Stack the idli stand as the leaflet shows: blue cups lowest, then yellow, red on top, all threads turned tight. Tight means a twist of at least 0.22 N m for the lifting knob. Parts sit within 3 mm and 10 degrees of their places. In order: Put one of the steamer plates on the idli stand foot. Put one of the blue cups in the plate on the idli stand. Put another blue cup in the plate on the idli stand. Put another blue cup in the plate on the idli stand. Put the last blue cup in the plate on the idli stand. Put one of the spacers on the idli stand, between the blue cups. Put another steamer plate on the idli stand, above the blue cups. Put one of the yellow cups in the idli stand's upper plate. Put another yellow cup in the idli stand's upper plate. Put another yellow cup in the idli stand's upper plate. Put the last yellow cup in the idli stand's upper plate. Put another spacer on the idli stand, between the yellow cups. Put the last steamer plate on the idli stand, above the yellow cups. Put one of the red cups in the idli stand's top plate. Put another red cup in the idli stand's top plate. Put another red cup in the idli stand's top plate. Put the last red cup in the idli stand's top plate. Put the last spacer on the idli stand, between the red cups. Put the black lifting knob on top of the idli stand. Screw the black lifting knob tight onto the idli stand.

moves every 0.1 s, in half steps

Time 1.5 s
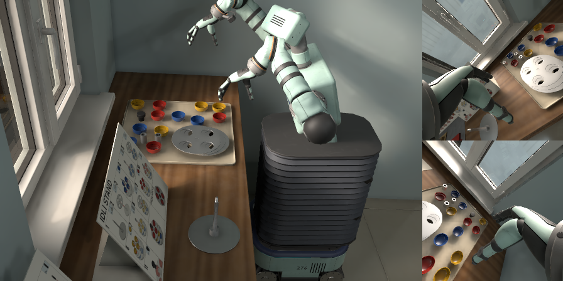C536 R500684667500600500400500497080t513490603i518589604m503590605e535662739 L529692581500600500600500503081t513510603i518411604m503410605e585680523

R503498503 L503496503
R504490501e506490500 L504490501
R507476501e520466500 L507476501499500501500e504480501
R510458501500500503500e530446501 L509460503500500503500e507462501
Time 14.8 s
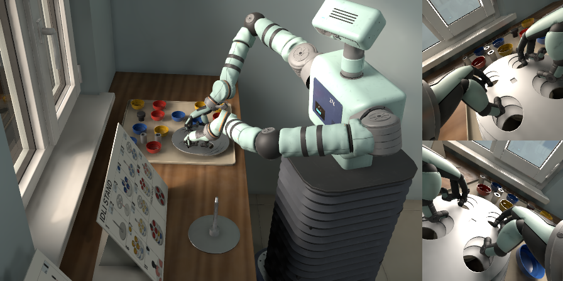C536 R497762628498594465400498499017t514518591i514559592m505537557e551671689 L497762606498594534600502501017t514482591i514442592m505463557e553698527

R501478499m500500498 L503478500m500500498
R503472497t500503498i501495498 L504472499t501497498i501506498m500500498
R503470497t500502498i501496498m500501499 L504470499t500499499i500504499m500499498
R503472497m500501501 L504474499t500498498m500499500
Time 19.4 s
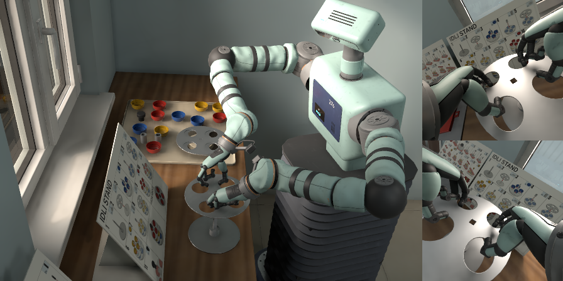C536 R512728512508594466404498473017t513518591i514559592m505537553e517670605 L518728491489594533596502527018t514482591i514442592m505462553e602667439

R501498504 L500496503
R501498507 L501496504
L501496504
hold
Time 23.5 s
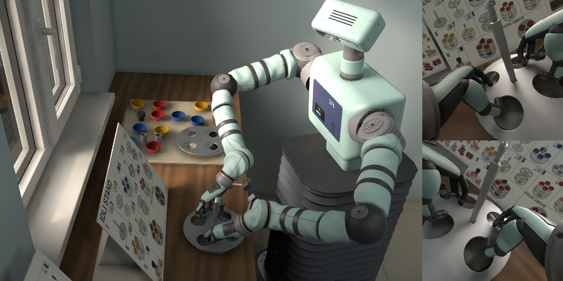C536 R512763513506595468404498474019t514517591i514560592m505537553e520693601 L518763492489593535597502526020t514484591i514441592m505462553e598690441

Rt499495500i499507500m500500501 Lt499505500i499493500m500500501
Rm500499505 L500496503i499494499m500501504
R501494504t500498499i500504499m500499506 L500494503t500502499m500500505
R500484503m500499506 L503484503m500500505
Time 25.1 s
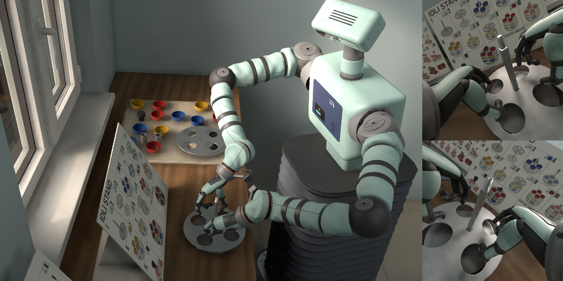C536 R512754513506595468404498474046t514504601i514581603m504545589e519687602 L517755492489593535597502526027t514488590i513434591m505464562e598684440

Rt499483505i504512503m499545525
hold
Rt500496499i502501500m500517501
Rm500509500
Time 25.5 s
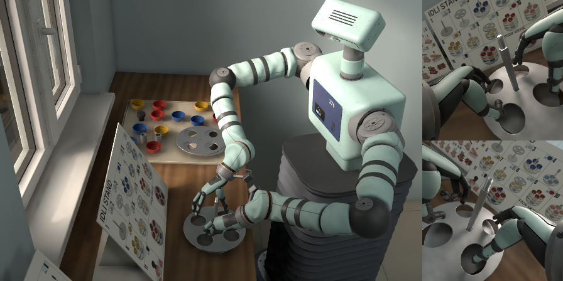C536 R512754513506595468404498474080t513490603i517589604m503586606e519687602 L517755492489593535597502526027t514488590i513434591m505464562e598684440

hold
hold
R492482520500508500500t500508501i500497501m500497499 L510472490500494500500
R482468541500514500500t500510501i500491501m500491499e489476528 L520446474500488500500
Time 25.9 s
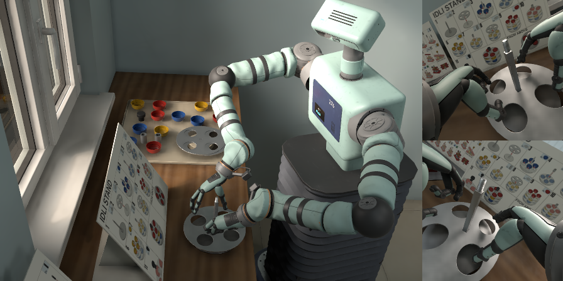C536 R510752515505595468403498478080t513493604i518588605m503588605e518687603 L519751490487593534596502529027t514488590i513434591m505464562e600682440

R472472565499518499500i500490501m500490500e486474548 L531428457500486500500
R463482584499522499500i500495500m500494500e486482562 L539418446500486500500
R456492594500524500500i500501500m500499501e489490568 L543414442499486499500
R454498595500526500500t500501500i500499500m500498500e494492567 L542416440499486499500
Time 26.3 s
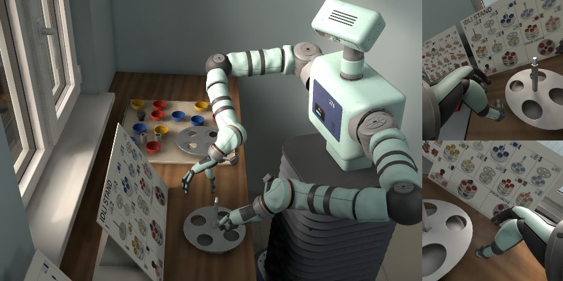C536 R502749531501594467400498492068t513500604i518581605m503580605e515682616 L526736479484593533592502538027t514488590i513434591m505464562e613668437

R453498594501526499500 L539418440500486500500
R453498594501526499500 L538422442500488500500
R450498594501528499500 L532438456501488499500
R447498591503528500500e506488554 L522458472501488499500
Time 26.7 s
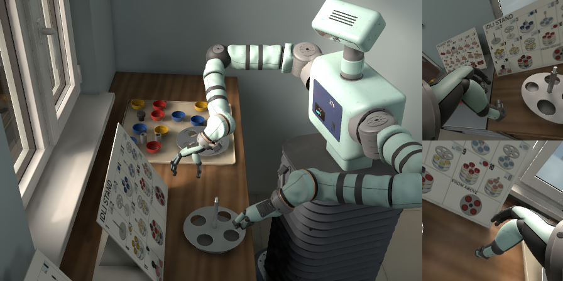C536 R489749553494595468401499515066t513500604i518578605m503579605e515680632 L534719466480593531588502548027t514488590i513434591m505464562e629658438

R444500588501528501500e507488547 L510478487499492499500
R440498584500528500500e509492545
R436498583501528499500e507494538 L501496501500500500500
R433498580501528499500e507494530 L501496501
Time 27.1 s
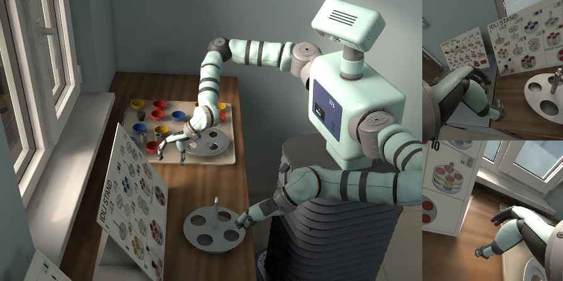C536 R475750571489595470406500535066t513500604i518578605m503579605e517678642 L535718465480593531586502550027t514488590i513434591m505464562e632657439

R430496577500526500500e507496524
R430496574500526500500
R430498574500528500500
R427498574501528501500
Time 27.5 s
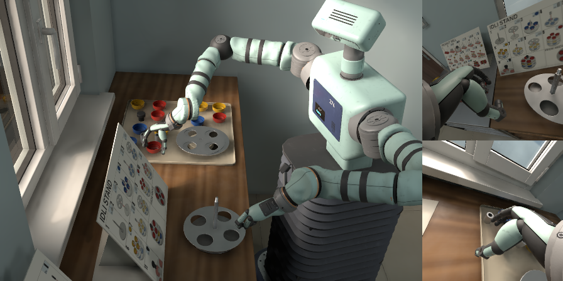C536 R458750587483595473416501554065t513500604i518578605m503579605e518678647 L535718465480593531587502550027t514488590i513434591m505464562e632657439

R427496574501526501500
R429496573500526500500
R429500573500524500500e496510484
R433504568501522501500e494512477
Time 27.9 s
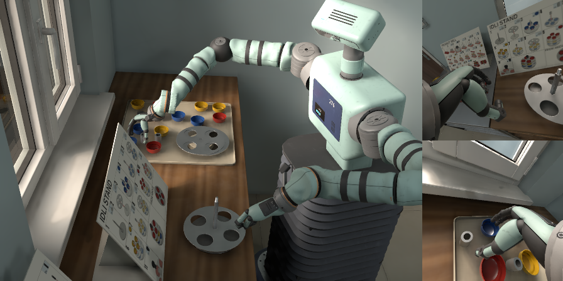C536 R441750603479595477427501568065t513500604i518578605m503579605e518679646 L535718465480593531586502550027t514488590i513434591m505464562e632657439

R447508554501520501500
R465514538501518501500
R483508520501510501500
hold
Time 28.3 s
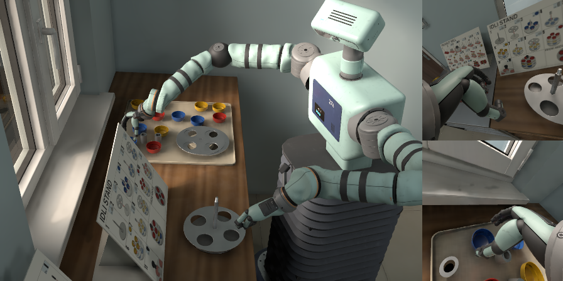C536 R434753610477595479435501576065t513500604i518578605m503579605e517683642 L535718465480593531587502550027t514488590i513434591m505464562e632657439

hold
R503498500
hold
hold
hold
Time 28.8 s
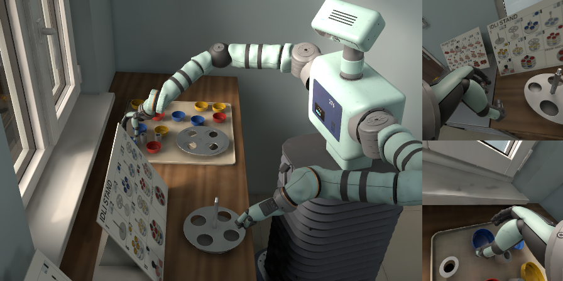C536 R434753610477595480435500576065t513500604i518578605m503579605e517683642 L535718465480593531587502550027t514488590i513434591m505464562e632657439

hold
hold
R503496500
R504496499
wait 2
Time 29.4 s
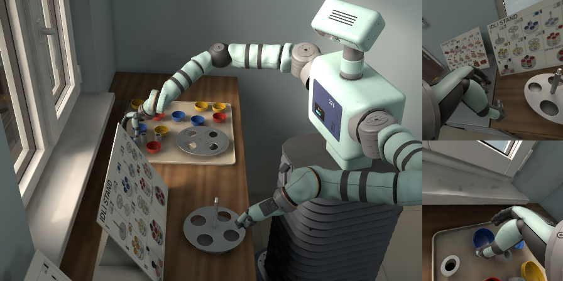C536 R434753610477595480434500576065t513500604i518578605m503579605e517683642 L535718465480593531587502550027t514488590i513434591m505464562e632657439

R501514501
R501530501
R501532501
R501528499t500504500i500498500m500497500
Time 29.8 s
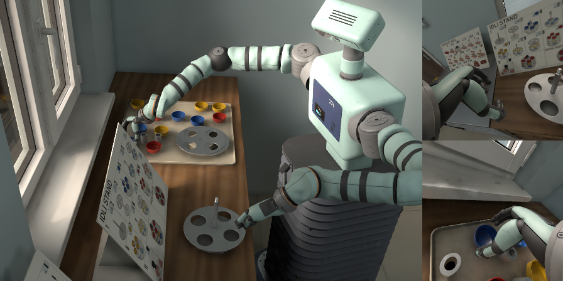C536 R434758609477595480434500575065t513500604i518578605m503579605e517687640 L535718465480593531587502550027t514488590i513434591m505464562e632657439

R503516500t500506500i500492500m500495500
R504504501t500506500i500496500m500495500
Rt500506500i500496500m500495500
Rt500505500i500496500m500495500
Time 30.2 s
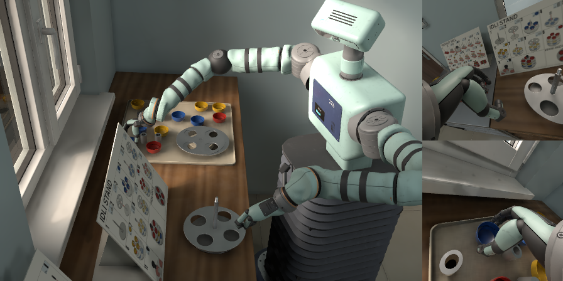C536 R434761609477595480435500576053t513507604i518573605m503573605e517688639 L535718465480593531587502550027t514488590i513434591m505464562e632657439

Rt500503500i500498500m500499500
Rt500508500i500495500m500498500
R501494501t500513499i500493499m500497499
R503486500t501514499i500492499
R506466497t501515498i500490499m500494499
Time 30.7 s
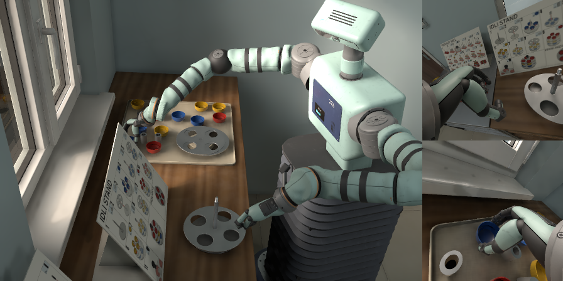C536 R434760609477595480434500576050t513509604i518571605m503572605e517688639 L535718465480593531587502550027t514488590i513434591m505464562e632657439

R511448491
R531440474500492500500t501514499
R551442454500482500500t501513499e503454525
R565462440500478500500t500512499i499491500e503464517
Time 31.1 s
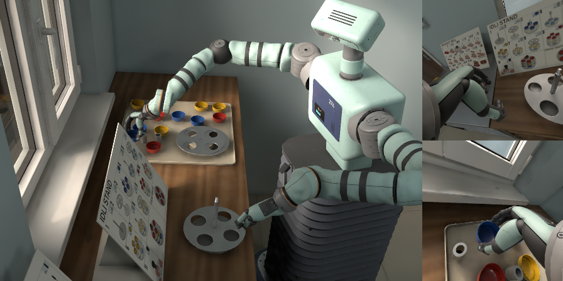C536 R441748603477595478430499571049t513509604i518571605m503571605e518679645 L535718465480593531587502550027t514488590i513434591m505464562e632657439

R572484430499476499500t500511499i499492500m500495500e501480507
R576496426499474499500i499493500m500496500
R574500427499474499500t500510499
R574500427499474499500
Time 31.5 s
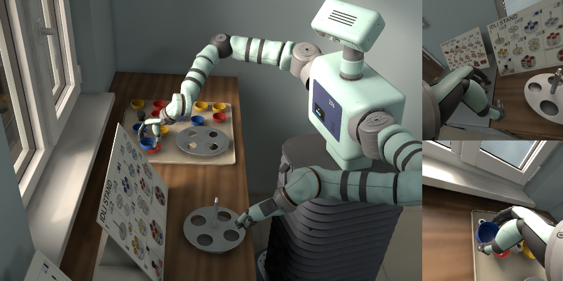C536 R455747590481595475419499559049t513509604i518571605m503571605e518676646 L535718465480593531587502550027t514488590i513434591m505464562e632657439

R576500426501476499500
R576500426501476499500
R576502426499474499500e493502470
R576502429499474499500e493500468
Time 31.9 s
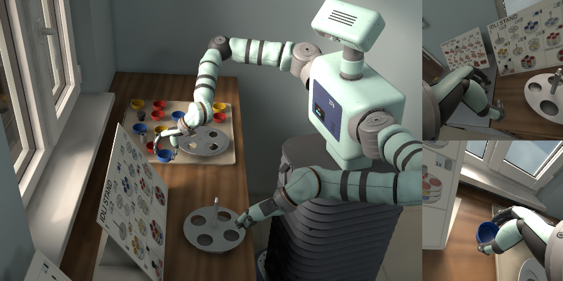C536 R473748572487595472409499540049t513509604i518571605m503571605e517677641 L535718465480593531587502550027t514488590i513434591m505464562e632657439

R576500429500474500500t500512499
R574500427500474500500
R573500429499476499500
R573500429499476499500e494508449
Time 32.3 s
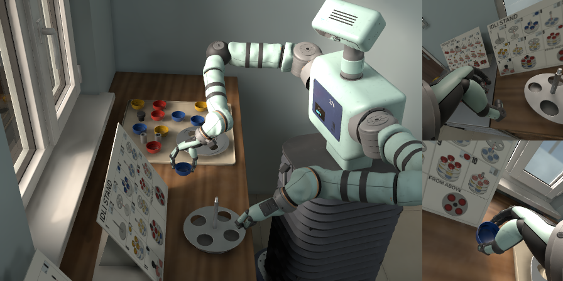C536 R490748556493595470403499522049t513509604i518571605m503571605e515678633 L535718465480593531587502550027t514488590i513434591m505464562e632657439

R574500427500474500500e495506445
R574500427500474500500e498510442
R573500429499476499500e500510443
R574500430499476499500
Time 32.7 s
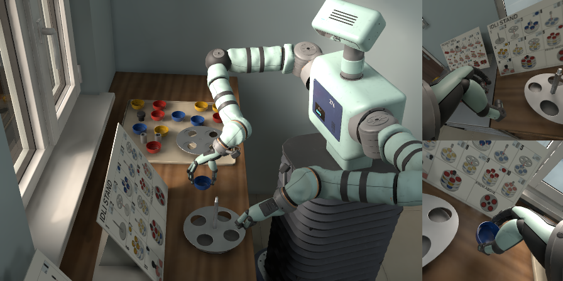C536 R507749539498595469400499503049t513509604i518571605m503571605e515680620 L535718465480593531586502550027t514488590i513434591m505464562e632657439

R574500430500474500500
R573498429500474500500
R574498427499476499500
R574500427499476499500e518510431
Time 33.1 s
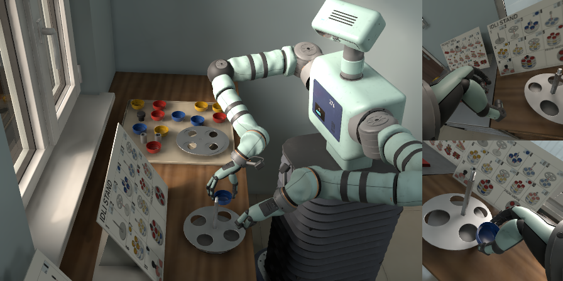C536 R523749523505595470401500484049t513509604i518571605m503571605e517683605 L535718465480593531586502550027t514488590i513434591m505464562e632657439

R571500427500476500500
R562498423499474501500
R546498422497474500500
R504498428499482499500
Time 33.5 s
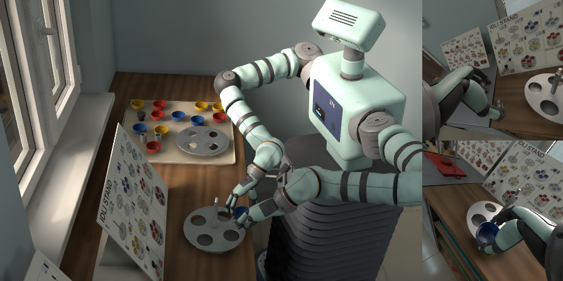C536 R537750506510595471406500466049t513509604i518571605m503571605e523686591 L535718465480593531586502550027t514488590i513434591m505464562e631657439

R463500441499490499500e515504470
R449508461e511506483
R457514478e508514491
R474510492e504512496
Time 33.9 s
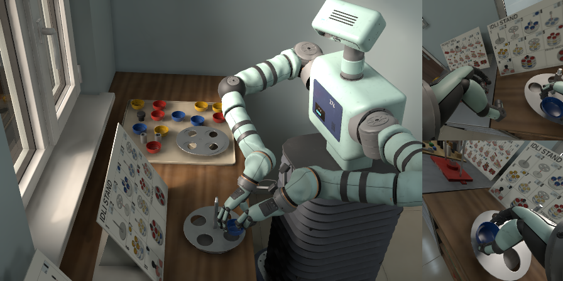C536 R529752496512595472408501461049t513509604i518571605m503571605e526687586 L535718465480593531586502550027t514488590i513434591m505464562e631657439

R490502502
hold
R500496503499500501500
hold
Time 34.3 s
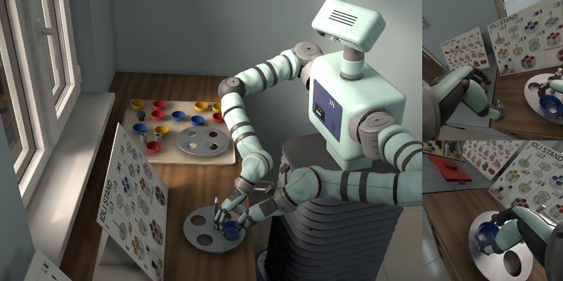C536 R528753495512595471408500462049t513509604i518571605m503571605e526688586 L535718465480593531587502550027t514488590i513434591m505464562e632657439

hold
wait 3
R501496504
hold
R500498503
